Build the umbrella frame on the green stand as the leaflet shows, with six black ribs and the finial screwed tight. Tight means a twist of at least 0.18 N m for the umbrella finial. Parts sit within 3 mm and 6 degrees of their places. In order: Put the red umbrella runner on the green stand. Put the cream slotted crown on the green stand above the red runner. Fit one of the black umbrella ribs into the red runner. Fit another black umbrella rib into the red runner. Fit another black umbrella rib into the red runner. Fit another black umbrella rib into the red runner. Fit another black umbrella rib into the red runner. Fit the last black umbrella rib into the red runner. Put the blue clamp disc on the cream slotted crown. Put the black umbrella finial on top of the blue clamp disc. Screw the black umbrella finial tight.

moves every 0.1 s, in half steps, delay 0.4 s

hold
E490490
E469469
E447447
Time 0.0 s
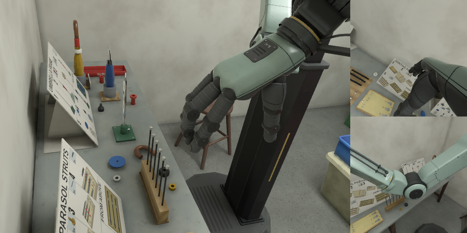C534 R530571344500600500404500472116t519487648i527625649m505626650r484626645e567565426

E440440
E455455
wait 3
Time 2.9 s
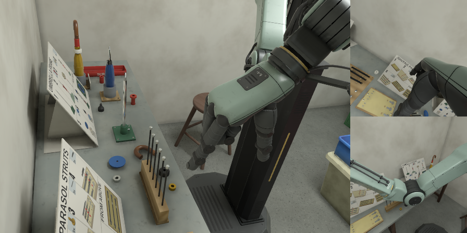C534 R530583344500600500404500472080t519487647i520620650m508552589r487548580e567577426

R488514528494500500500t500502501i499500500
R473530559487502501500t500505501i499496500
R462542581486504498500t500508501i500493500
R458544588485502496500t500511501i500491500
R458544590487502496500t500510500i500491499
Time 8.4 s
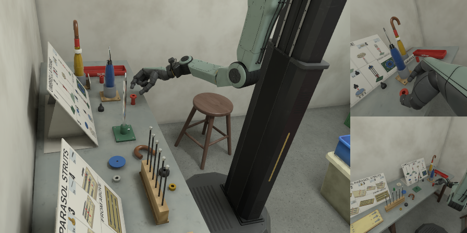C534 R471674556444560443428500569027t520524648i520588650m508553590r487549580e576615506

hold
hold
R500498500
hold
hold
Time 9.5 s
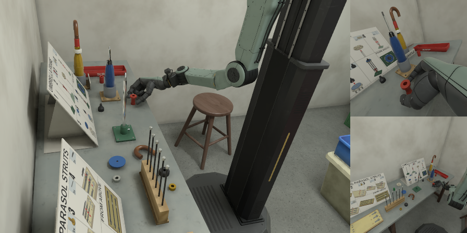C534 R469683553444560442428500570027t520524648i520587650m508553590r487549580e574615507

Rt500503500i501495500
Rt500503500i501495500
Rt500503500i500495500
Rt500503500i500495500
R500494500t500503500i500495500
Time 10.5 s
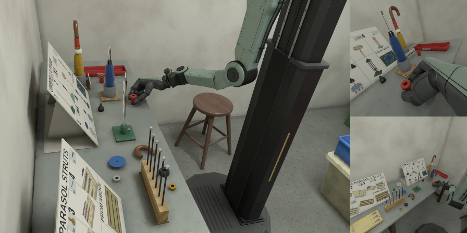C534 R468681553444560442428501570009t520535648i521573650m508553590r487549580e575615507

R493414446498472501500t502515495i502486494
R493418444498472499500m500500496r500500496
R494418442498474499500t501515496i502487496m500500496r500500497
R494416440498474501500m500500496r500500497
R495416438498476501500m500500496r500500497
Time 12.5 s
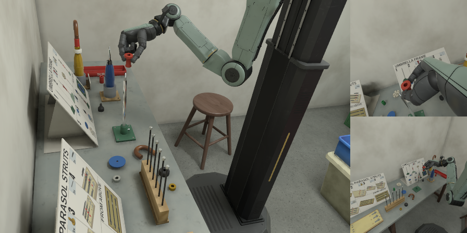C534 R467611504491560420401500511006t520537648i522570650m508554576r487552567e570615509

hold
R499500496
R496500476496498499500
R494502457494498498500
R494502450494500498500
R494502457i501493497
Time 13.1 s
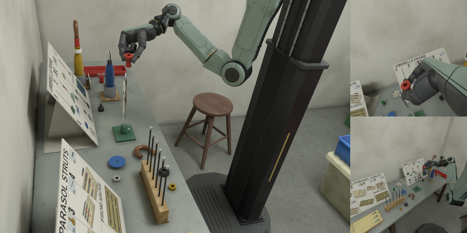C534 R467611504491560420401500511007t520537649i522571650m508554576r487552568e570615509

R496504470498502499500i501494498
R498508485
R499522496498500499500
R501536498
R500536500
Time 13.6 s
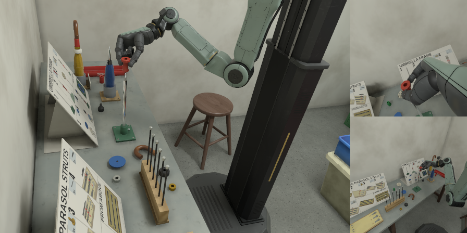C534 R465612493493557418401502510007t520536649i522570650m508554577r487552568e573615507

R500530500t501507498i501492498
R500526500t501506498i500494498
R500528500
R500542500t500507498
R501558498t500506499
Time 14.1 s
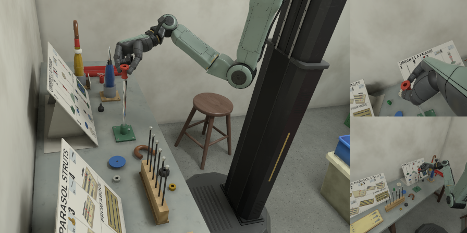C534 R465619491493556417401503510007t520537649i522570650m508554577r487552568e575615506

R500574500t500508499
R500586500
R498590499t500509498i501494499
R498588499t500510497i501493498
R499588502502502501500t501512496i502491497m500501499
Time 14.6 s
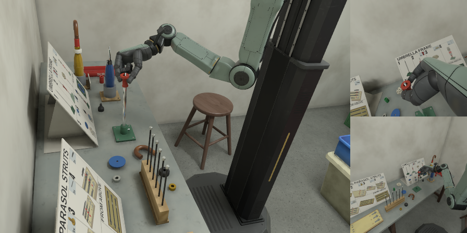C534 R465631491493556417401503510006t521537648i522569649m508554576r487552568e578615505

R499588502t501513496i502490496r500500499
R498584499t501514496i502489496
R498576501
R499560502
R499546502
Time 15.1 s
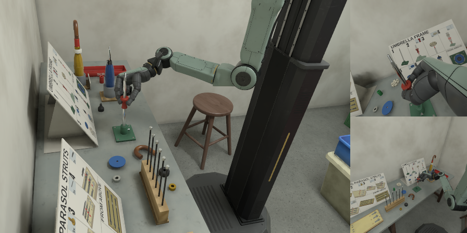C534 R465655491493556417401502510005t521538648i522568649m508554576r487552568e578615505

R498524501
hold
hold
Ri501491497
Rt499507499i499500501m500499501
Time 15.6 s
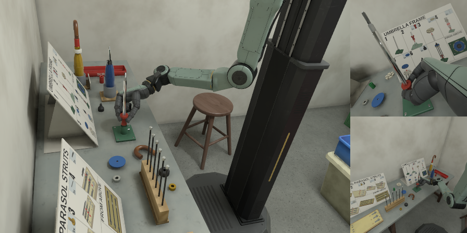C534 R465672491493556417401502510004t521538648i522567649m508555576r487552567e574615506

Rt499491502i498521504m500500502r500499502
Rt499471503i497545502m500498508r500498506
R498500499t498457500i497551498m500500508
Rt500462498i500534496m500499510r500499507
Ri500517496m500500507r500499507
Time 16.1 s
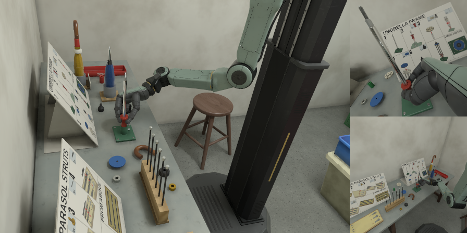C534 R465672492492556418401502511008t521536649i521572651m508554576r487551567e575615506

Rt500490498i501506498r500499506
Rt499494498i500503499
hold
Rt500498500
hold
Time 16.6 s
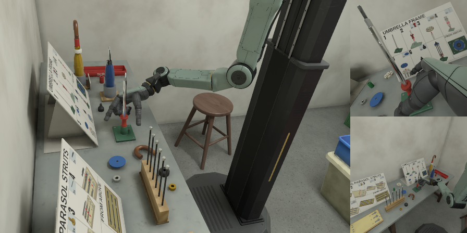C534 R465672491492556418401502511079t520490648i519624649m508553589r487549578e574615506

hold
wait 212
R502482528t500508502i500491502
R504460551t500511502i500488502
R506434543506498500500t500513501i500486501
R508416521513498498500t500511500i500489500
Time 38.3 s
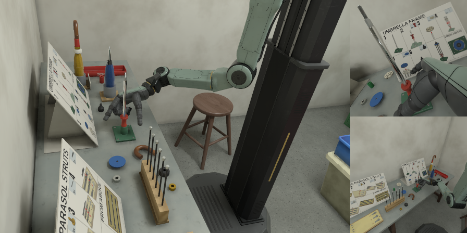C534 R465672491492556418401502511083t519487647i520625648m508553589r487549579e574615506

R508406502520500495500t500509500i500490500
R503402488520500495500t500509500i500490496
R498398479520500495500t500509497i500489490
R493396473523502494500t500510491i501490485
R485398465523506494500t501510486i502491485
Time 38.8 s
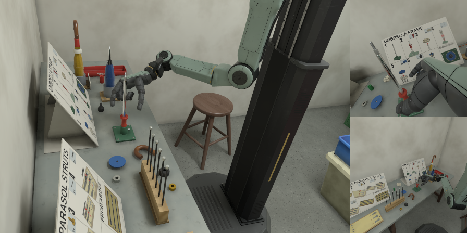C534 R467654500493564423401503511057t520504649i520607650m508553589r487549579e578615505

R475404455523508494500t502509483i502491490
R466426444522508496500t502508488i501496496
R461458435520510495500i501497499
R458484428520510497500t500503498i500497500
R460514422519506499500
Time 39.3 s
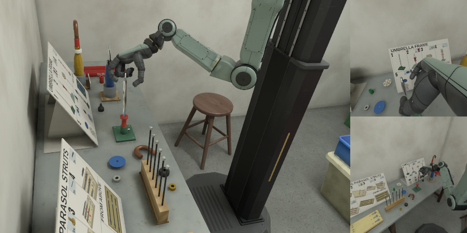C534 R464628492494579439402505517032t521520635i522589631m508553589r487549579e575615506

R464538417518504501500t500501500
R468554416520502502500t500503500
R472564417520500502500t500502499i500498499
R475572420520498502500t501504499i501496499m500500498r500500498
R478574423522498504500t500501500i500501500m500500501r500500501
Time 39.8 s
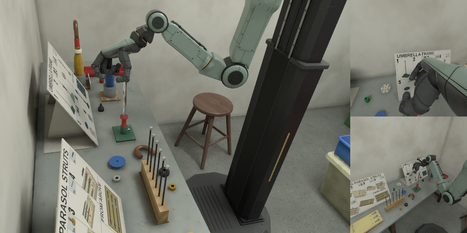C534 R453626473492590457403504525024t522525629i522584631m508553589r487549579e564615504

R480578426522498502500m500500501r500500501
R479580429522496502500
R477580435523496500500
R475582441523498500500
R472578454519500499500
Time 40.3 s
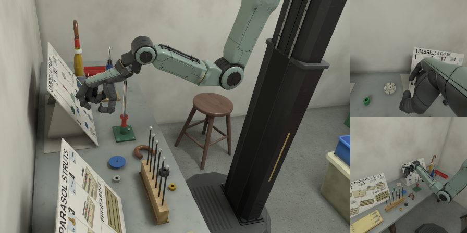C534 R446646451491597476403497524021t522529629i523583630m508553590r487549580e557613497

R470574468516502496500
R468568482514504496500
R465564498510506495500
R462562510504508493500
R463556519502510492500
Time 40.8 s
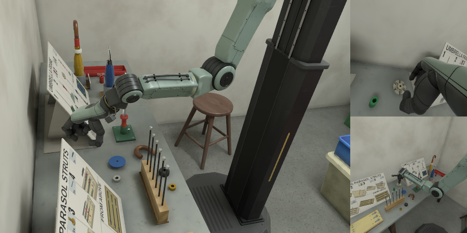C534 R438667437493600495403494523022t522528629i523584630m508553590r487549580e545608485

R468550526500510494500
R477536522497506495500
R490518512
hold
hold
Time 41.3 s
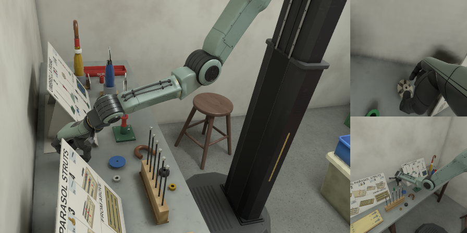C534 R429682439499600501404499530022t522528629i523584630m508553590r487549580e530600477

hold
hold
R503512503501502502500
R505524506503502505500
R505524504
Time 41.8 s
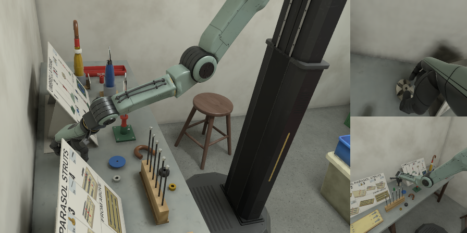C534 R428684441500600500405500530022t522528629i523584630m508553590r487549580e528599477

R502518501
hold
hold
R501506502t501500500
hold
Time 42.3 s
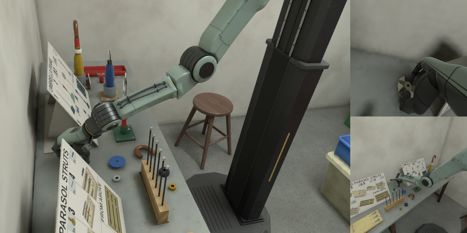C534 R428689441498600501405497531021t522528629i523584630m508553590r487549580e528598476

Rt501502500i500499500
Rt500505501i500496501
hold
Ri501496501
Rt500502500i501495500
Ri501495500
Rt500502500i500495500
Rt500502500i500498500
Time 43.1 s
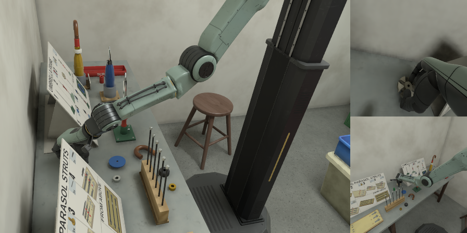C534 R428689441497600501405497531015t522533629i523580630m508553590r487549580e527598476

Rt501500500m500500499r500500499
Rt500502499i500497499m500500497r500500497
Rm500499496r500500496
Rt500503499i500496499m500500496
Ri501496499m500500496r500500497
R501504502
R501500502
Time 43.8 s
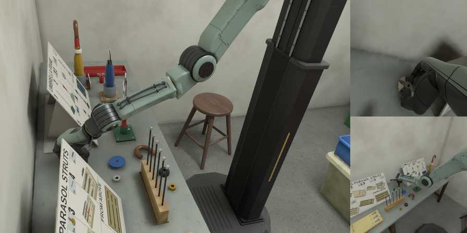C534 R428689441497600501405497531011t522535628i523576630m508553587r487549577e527598476

R502490501m500500499r500501498
R509466492502494499500
R515440485504488499500t500504499i500495498m500500499
R526434489506484500500
R533436495507482498500t500505498i501493497m500500497r500501498
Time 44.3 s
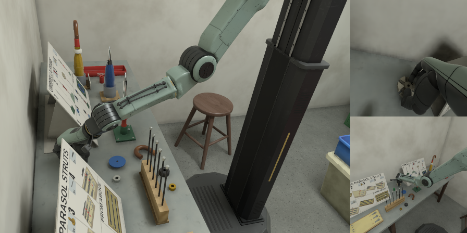C534 R428688441498600501405498531010t522535628i524576631m508553583r487549574e528599477

R532434505507480498500
R532432520505480497500t500507497i501492497m500500497r500501497
R532430532501482496500m500501497
R531426544499484498500t501508497r500501497
R529424550499486498500
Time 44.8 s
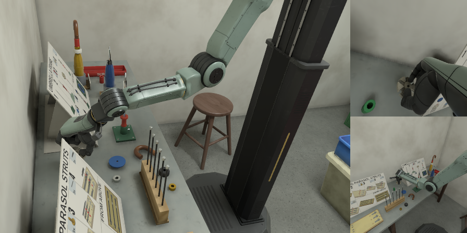C534 R435671440497600506401496516010t522535629i524575631m508553580r487551571e539605482

R526426553499486498500m500500498
R524426555499488498500
R526426555499488496500
R526426553499488496500
R526424553499488498500
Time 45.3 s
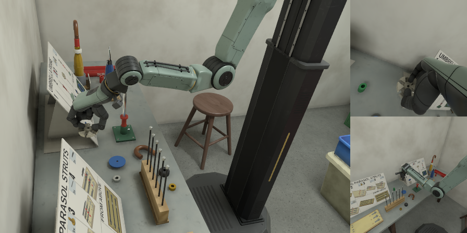C534 R443650451498600505400497501010t522535629i524575631m508554577r487552568e550611492

R528426554499488498500
R531428557499486498500
R533432557499484498500
R536438562499482498500
R539448567498480499500
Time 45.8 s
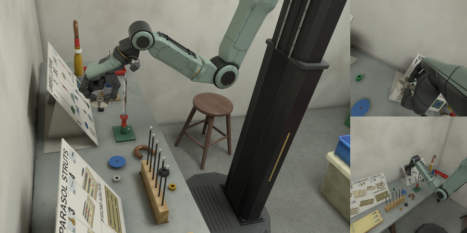C534 R451630466498600503401499490010t522535629i524575631m508554576r487552568e554612497

R542464572498478499500
R540484570498480499500
R528502554498484499500
R517514536499490498500
R508512517
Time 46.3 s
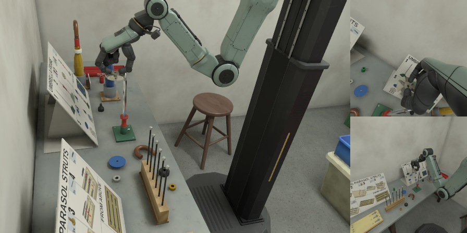C534 R461615483497600501404498472010t522535629i524575631m508554576r487552568e556613503

hold
R500500500t500506497i501493497
Rt500504498i501496498
Rm500500501
Rt500503498m500500502r500499501
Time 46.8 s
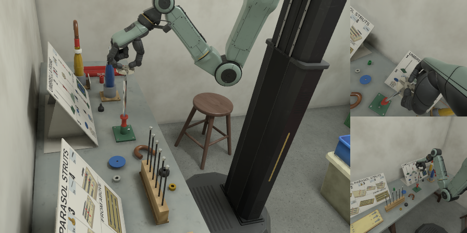C534 R465616492498600499406498465010t522535629i524575631m508554576r487552568e560614506

hold
Rm500500502r500499502
R500500500502500501500
R500502500506498502500
R500504500506498502500
R500506500
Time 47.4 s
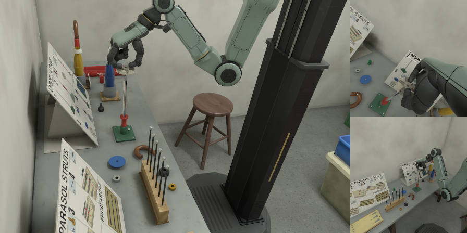C534 R465616492498600499406498465010t522535629i524575631m508554578r487551569e560614506

R500510500502500501500
R500510500
R500510500
R500510500
R500510500
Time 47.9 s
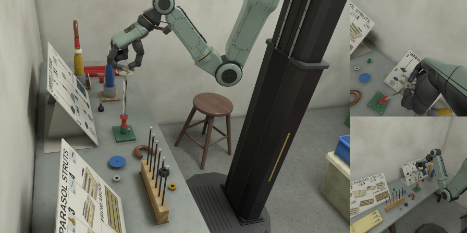C534 R465617492497600502407498464010t522535629i524575631m508554579r487551570e561614505

R500510500
R500510500
R502510501
R502510501
R500510500
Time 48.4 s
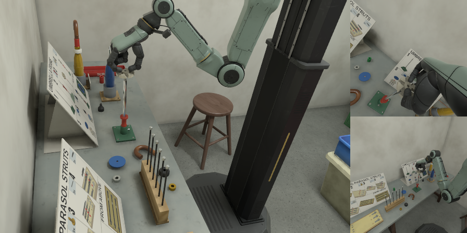C534 R465620492497600503407498464010t522535629i524575631m508554579r487551570e563614505

R500510500
R500510500499498502500
R500508500499496502500
R500508500500496500500
R500510500500496500500
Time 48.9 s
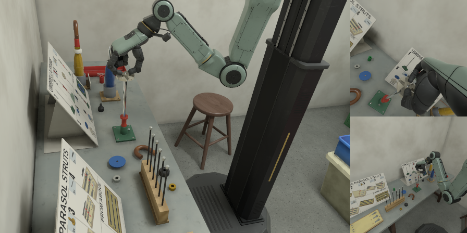C534 R465623492497600503407498464010t522535629i524575631m508554579r487551570e565615505

hold
hold
Ri501495498
hold
Rm500500499
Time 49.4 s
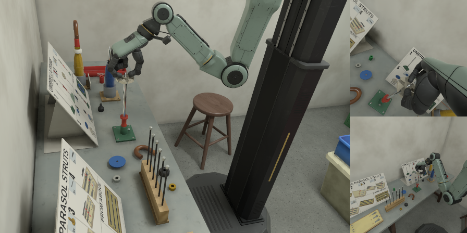C534 R465626492496600503408498461010t522535629i524575631m508554579r487551570e566615506

Rr500500499
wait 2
Rt500502499i500497498
Rt500501500i500499500
Rt500499500i500501500r500500501
hold
Rt500498500i500502500
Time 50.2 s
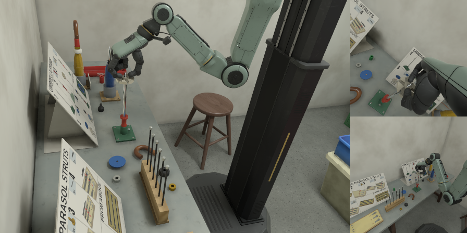C534 R465626492496600503408497461010t522535629i524575631m508554578r487550569e566615506

Rt500498500i500502500
Rt500495500i499506500m500499505r500499504
Rt500492501i499508499m500499508r500499506
Rt500494501i499507500m500499509r500499507
Rt500497500i499504500m500500506r500499506
Rt500500499m500500504
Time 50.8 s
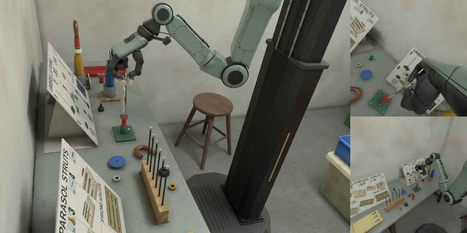C534 R465626492496600503408498461014t522533629i524577631m508553578r487550570e566615506

hold
R500492500
R500472500
R500456500
R498452499
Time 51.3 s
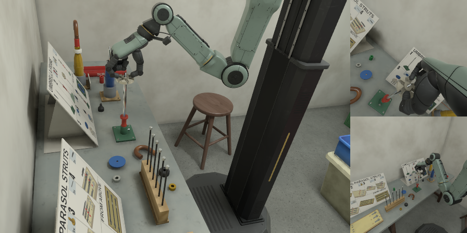C534 R465626492496600503408498461024t522526629i522585631m508552589r487549579e566615506

R500462500
R500480500
hold
R500500500
hold
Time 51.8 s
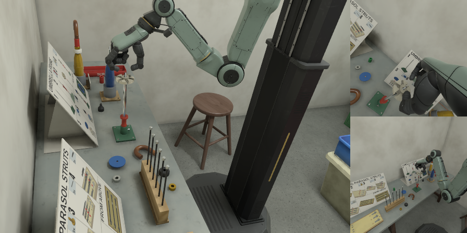C534 R465617492496600503408497461023t522527629i522585631m508552589r487549579e560614506

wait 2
Rt501497506i499506508
Rt500485517i497520517
Rt501473520i497532517
Rt498467512i499530508
Rt498475503
Rt497487498i501507499
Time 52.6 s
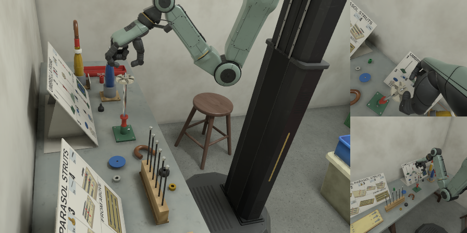C534 R465615492496600503408498461027t523525632i521590636m508552589r487549579e559614506

hold
hold
hold
hold
R501494488494508500500t500507501i500497501
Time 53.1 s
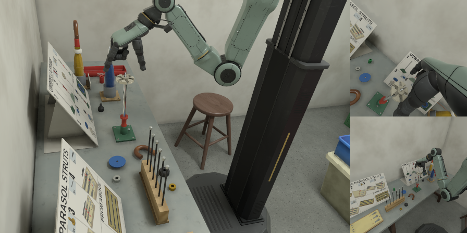C534 R465615492496600503408498461082t520488648i520625648m508552589r487549579e559614506

R501490473489518501500t500511501i500494501
R504494464484526504500t500513501i500491501
R505500460482530505500t500512500i500490500
R506504456482530505500t500511500i500490500
R507506454480530505500t500511500i500490500
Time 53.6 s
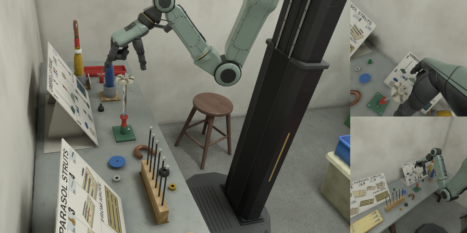C534 R465615490496600500406496465078t519491648i520624649m508552589r487549579e560614505

R505508454480530505500t500511500i500490500
R506508452480530505500t500511500i500489500
R507510448479530507500t500511500i500489500
R507510446479530507500t500510500i500489500
R509510446478530504500t500509500i500489500
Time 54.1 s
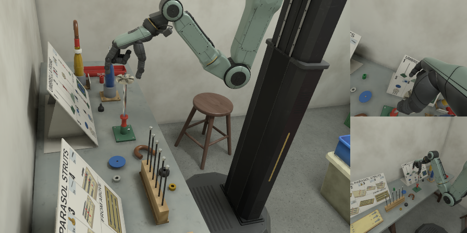C534 R467615478490598484401489494051t519510649i520607650m508552589r487549579e570615504

R507510446478530504500t500508500i500489500
R509512446477528506500t500509500i500489500
R509510446477528506500t500509500i500490500
R511510449477528506500t501499500i499500500
R512512449477528506500t501504499i501496499m500500499r500500499
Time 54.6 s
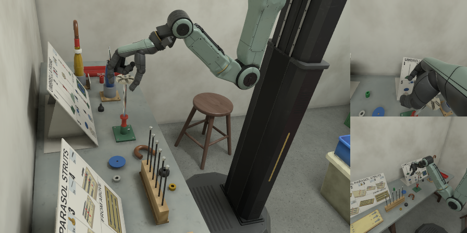C534 R468617462479593470404486525027t519525649i520590650m508552589r487549579e577615506

R514512452477528508500t500501500i500498500m500500501r500500501
R515514454477526508500t499504500
R517516457477526508500t499503501i500498501r500500501
R518516459476526510500t499500500i500501500
R519516462476524512500t501505499i501495499m500500499r500500499
